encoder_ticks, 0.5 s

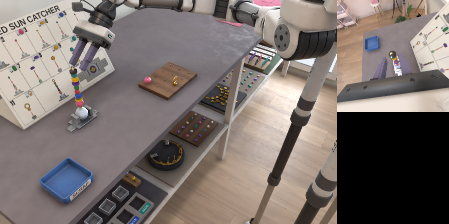R joints 67 78 -81 97 -71 61 -40, 814 -24 203, 33 67 -67, 89 -45 0, 32. Torso joints 663. Camera 448 711 696, 10 -75 -65, -99 -16 3
2810,2941,1124,3155,1236,2743,1595,32,663

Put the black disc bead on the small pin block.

2780,2945,1120,3145,1225,2728,1614,32,663
